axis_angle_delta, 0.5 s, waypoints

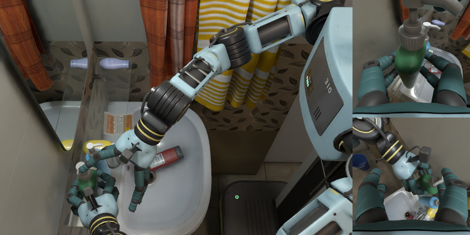R 598 229 231, 55 50 -67, 80 -53 28, 112, tips 19 -66 131, 19 66 131, -19 65 131, -19 -66 131. L 669 197 138, 40 -80 -44, -89 -45 0, 38, tips 19 30 130, 19 -25 130, -19 -29 131, -19 25 131. Camera 461 505 939, 0 -53 -85, -100 -1 0

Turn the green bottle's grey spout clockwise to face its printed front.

right position: -0.2 -0.7 2.7; index: 0.0 0.0 0.0; middle: 0.0 0.0 0.1; ring: 0.0 0.1 0.0
left position: -0.2 0.2 0.1; rotation: 0.86 0.44 0.25 0.1; gripper: 5.1; thumb: 0.0 1.0 0.0; index: 0.0 -1.1 0.0; middle: 0.0 -1.0 0.0; ring: 0.0 1.2 0.0
